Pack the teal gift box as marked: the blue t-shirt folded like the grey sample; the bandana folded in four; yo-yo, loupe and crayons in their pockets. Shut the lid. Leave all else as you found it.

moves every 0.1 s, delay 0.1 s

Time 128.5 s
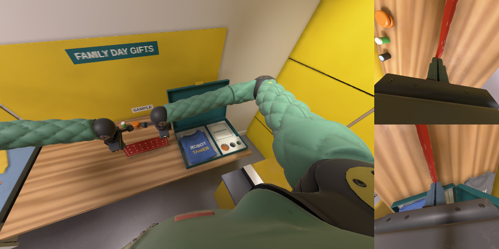C548 R462654360492597523469476592002e587584377 L408654342493597523530524408002e314550268 E482548

R504505492503500501500 L503504493504500501500
R504502491503500502500 L504502491503500502500
R504501489503500502500 L505502489503500502500
R506502487503500501500 L506502487504500501500
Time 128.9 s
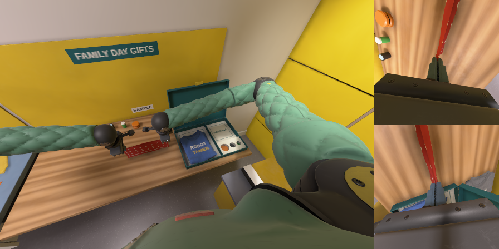C548 R463656357491596528470470591002e588586376 L409656339491596528530529409002e313553267 E482548

R506502485504500501500 L506501485504500501500
R506502485504500501500 L506501485503500501500
R506502484503500501500 L506501485503500502500e502505503
R506502486503500501500 L506503485503500502500e501504503
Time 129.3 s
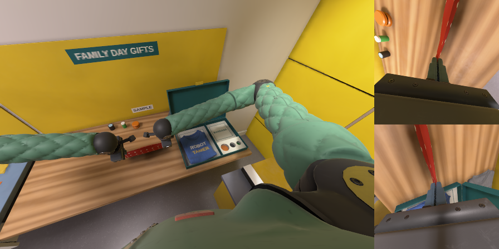C548 R465657351489594533470465589002e588588376 L411657333490594533529534411002e312556265 E482548

R506504486504500501500 L506505485504500502500
R506507486505500502500 L506507486505500501500
R505510485505500502500 L505509486505500501500
R505510486505500502500 L505509486505500502500
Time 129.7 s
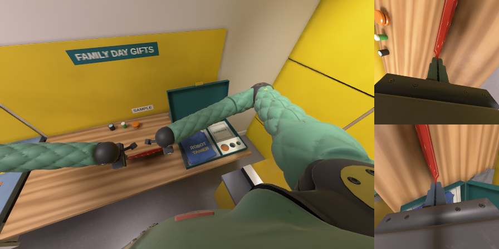C548 R467660345487592538471460587002e587592375 L413661327488592538529540413002e312560265 E482548

R505509489505500501500 L505508488505500502500
R504506492504500501500 L504506492504500502500
hold
L502500499
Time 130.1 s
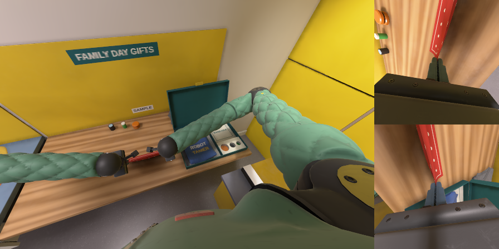C548 R468664341485589544472454584002e586597374 L414664323486589544528546416002e312566265 E482548

hold
hold
R501499499
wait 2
R502501498502500501500 L502500497502500501500
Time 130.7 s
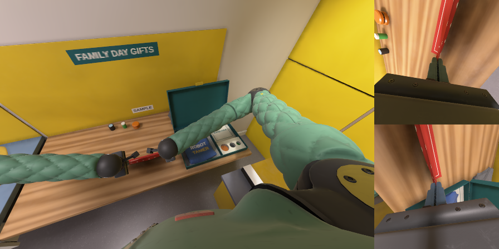C548 R468665341485588544472453584002e586597374 L414665323486588545528547416002e312566265 E482548

R503503496504500502500e497502500 L502502495504500501500
R504506492505500502500 L503506492506500502500
R504508489506500502500 L504509490506500502500e501521496
R504510488507500502500 L505510488507500502500e501528491
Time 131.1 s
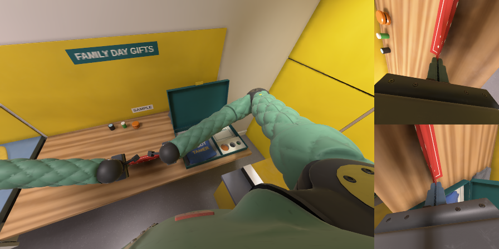C548 R469666339483585549473448581002e585598373 L415666321484585550526552419002e312569264 E482548

R505511487507501502500 L505511487507500502500e501529490
R505511487507500502500 L505511487507500503500e503524496
R506511488507500502500 L505510488507500503500
R505510489507500503500 L505510489507500502500e503523493
